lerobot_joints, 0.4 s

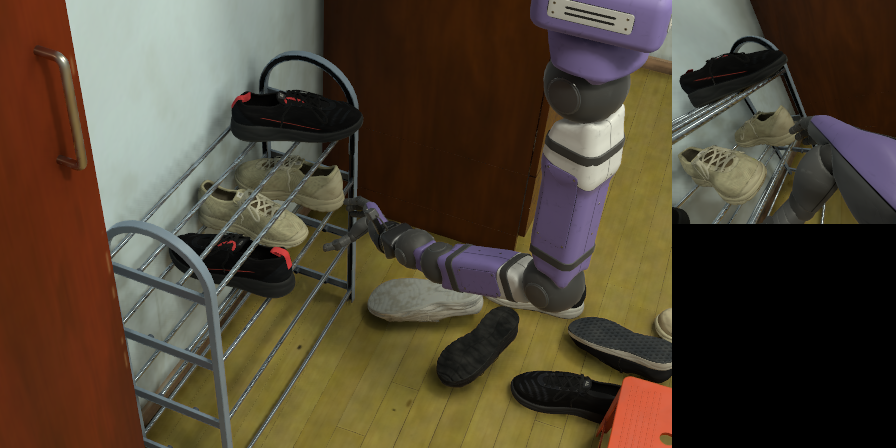R joints 20 -9 80 11 -5 75, 456 -198 460, 86 13 -49, 14 -99 0, 93, tips 15 -22 116, 22 115 112, 4 117 115, -13 117 113, -29 112 90. Torso joints 17. Base. Camera -167 1203 1819, 30 -68 -66, -91 -42 2
{"j1.pos": 20.4, "j2.pos": -8.6, "j3.pos": 80.2, "j4.pos": 11.3, "j5.pos": -5.2, "j6.pos": 75.2, "grip.pos": 100, "thumb_x.pos": 15.1, "thumb_y.pos": -21.6, "thumb_z.pos": 116.2, "index_x.pos": 21.5, "index_y.pos": 115.5, "index_z.pos": 111.7, "middle_x.pos": 3.9, "middle_y.pos": 117.1, "middle_z.pos": 115.5, "ring_x.pos": -12.7, "ring_y.pos": 116.8, "ring_z.pos": 112.7, "little_x.pos": -28.8, "little_y.pos": 112.3, "little_z.pos": 90.3, "t1.pos": 16.6, "forward.pos": 0.0, "left.pos": 0.0, "turn_left.pos": 0.0}

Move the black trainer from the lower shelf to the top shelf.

{"j1.pos": 12.3, "j2.pos": -15.8, "j3.pos": 88.1, "j4.pos": 20.4, "j5.pos": -8.6, "j6.pos": 76.4, "grip.pos": 100, "thumb_x.pos": 14.6, "thumb_y.pos": -21.3, "thumb_z.pos": 116.3, "index_x.pos": 21.4, "index_y.pos": 114.8, "index_z.pos": 111.8, "middle_x.pos": 3.9, "middle_y.pos": 116.6, "middle_z.pos": 115.9, "ring_x.pos": -12.7, "ring_y.pos": 116.8, "ring_z.pos": 112.6, "little_x.pos": -28.7, "little_y.pos": 112.4, "little_z.pos": 90.1, "t1.pos": 16.6, "forward.pos": 0.0, "left.pos": 0.0, "turn_left.pos": 0.0}
